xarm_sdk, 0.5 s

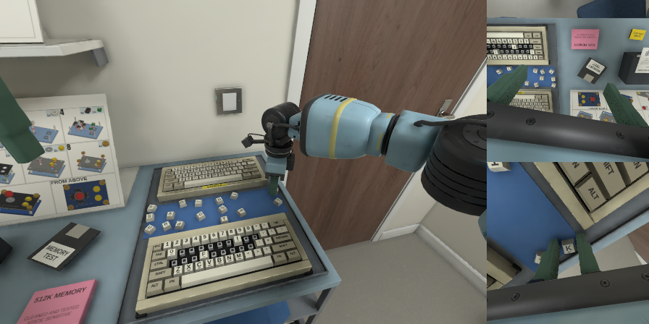R 619 -87 22, 0 0 -100, 98 -20 0, 25. L 352 262 313, 0 0 -100, 0 100 0, 110. Camera 198 0 404, 82 0 -57, 0 -100 0
right.set_servo_cartesian([618.8, -87.5, 22.3, -179.8, -0.1, 78.4])
right.set_gripper_position(193)
left.set_servo_cartesian([352.2, 262.2, 313.4, -179.9, 0.0, -179.9])
left.set_gripper_position(850)

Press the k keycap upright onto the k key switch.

right.set_servo_cartesian([619.2, -87.6, 29.3, -179.9, -0.1, 78.4])
right.set_gripper_position(77)
left.set_servo_cartesian([351.9, 262.3, 313.7, -179.9, 0.0, -179.9])
